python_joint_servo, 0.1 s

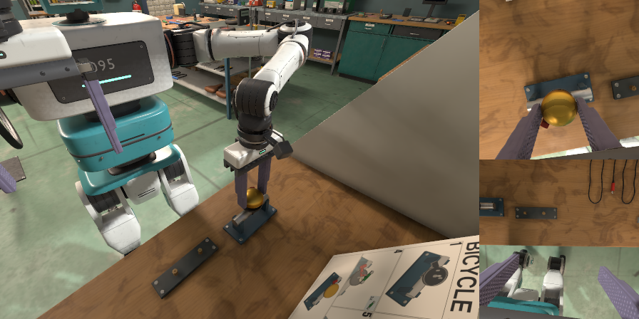R joints 125 35 -91 109 -56 98 -104, 353 -118 319, 0 0 -100, 0 -100 0, 128. L joints 96 44 -100 109 -87 84 -113, 432 184 103, 0 0 -100, 5 -100 0, 57. Torso joints 366. Base. Camera 715 -71 529, -62 47 -63, 61 79 -1
right.servo_j([2.190, 0.608, -1.596, 1.903, -0.979, 1.709, -1.810])
right.gripper.move(0.128)
left.servo_j([1.684, 0.772, -1.739, 1.904, -1.525, 1.461, -1.966])
left.gripper.move(0.057)
torso.move(0.366)
base.move(0.000, 0.000, 0.000)

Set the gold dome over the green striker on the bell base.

right.servo_j([2.189, 0.608, -1.597, 1.905, -0.981, 1.707, -1.810])
left.servo_j([1.689, 0.769, -1.768, 1.903, -1.529, 1.436, -1.964])
left.gripper.move(0.047)
torso.move(0.367)
